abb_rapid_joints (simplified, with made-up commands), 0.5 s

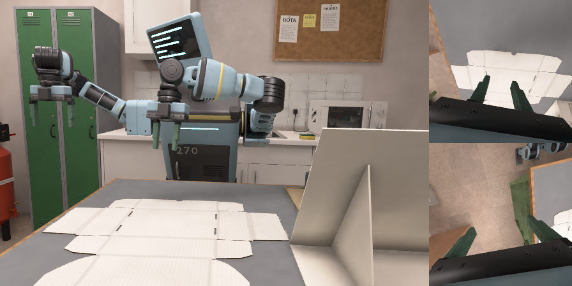R joints 31 117 20 105 121 -99 22, 397 -453 215, 0 0 -100, 0 100 0, 110. L joints 142 5 -85 82 -82 94 -109, 512 -55 171, 20 -5 -98, 14 99 -3, 45. Torso joints 329. Base. Camera 1279 123 300, -99 -5 -15, -5 100 2
T_ROB_R: MoveAbsJ [31.0,116.8,19.8,104.9,121.0,-99.0,22.4], v10, fine, tool0;
T_ROB_R: g_MoveTo 110.0;
T_ROB_L: MoveAbsJ [142.3,4.7,-85.2,82.2,-81.6,93.5,-109.2], v10, fine, tool0;
T_ROB_L: g_MoveTo 45.4;
Set_torso [329.3];
Set_base [0.0,0.0,0.0];

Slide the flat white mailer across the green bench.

T_ROB_R: MoveAbsJ [31.0,116.9,19.9,104.8,121.0,-99.0,22.3], v10, fine, tool0;
T_ROB_L: MoveAbsJ [134.5,10.0,-91.6,83.6,-97.3,79.0,-120.4], v300, fine, tool0;
T_ROB_L: g_MoveTo 10.6;
Set_base [0.1,-0.1,0.0];
